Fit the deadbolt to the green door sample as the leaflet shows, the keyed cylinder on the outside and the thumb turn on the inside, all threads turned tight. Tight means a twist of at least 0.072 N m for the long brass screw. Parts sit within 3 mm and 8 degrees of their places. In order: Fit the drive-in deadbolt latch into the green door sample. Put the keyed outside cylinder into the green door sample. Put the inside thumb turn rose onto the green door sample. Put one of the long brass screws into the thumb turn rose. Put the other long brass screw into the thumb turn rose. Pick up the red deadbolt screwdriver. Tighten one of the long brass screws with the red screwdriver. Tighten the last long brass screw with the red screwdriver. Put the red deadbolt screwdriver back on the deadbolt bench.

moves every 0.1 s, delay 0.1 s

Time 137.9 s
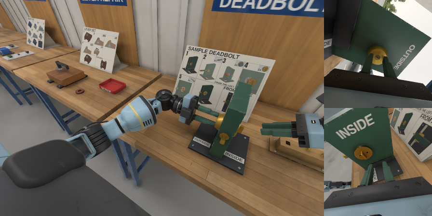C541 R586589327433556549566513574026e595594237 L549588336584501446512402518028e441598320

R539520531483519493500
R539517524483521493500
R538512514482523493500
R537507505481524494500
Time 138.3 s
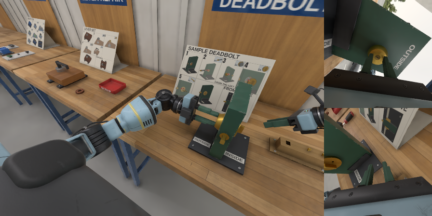C541 R603598340453574547584522549026e597578247 L549588336584501446512402518028e441598320

R535501494481524495500
R533497486481523496500
R532494478481524496500
R529493473481523495500
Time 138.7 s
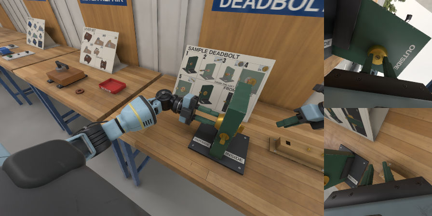C541 R618599338473589537596525509026e598565251 L549588336584501446512402518028e441598320

R527494470481522495500
R525493470481522495500
R521499471483521494500
R516504475485519493500e505495496
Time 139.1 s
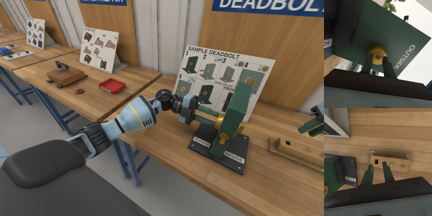C541 R631596324490599514593514466026e601559250 L549588336584501446512402518028e441598320

R511510483489515494500
R507510491494510495500
R502509496497505497500
hold
